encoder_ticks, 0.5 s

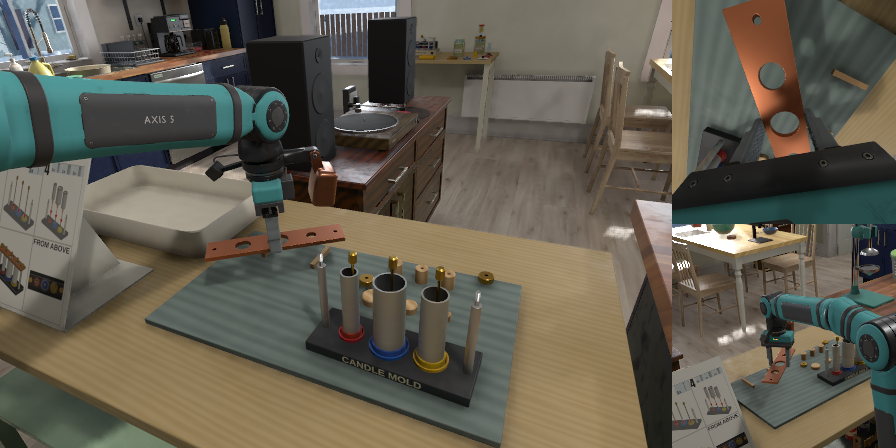R joints 13 5 97 -1 78 47, 691 -148 112, 0 -1 -100, 86 51 -1, 55. Camera 120 -495 489, 82 32 -48, 34 -94 -5
2195,2106,3149,2038,2934,2580,55

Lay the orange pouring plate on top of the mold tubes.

2231,2093,3112,2029,2982,2262,44
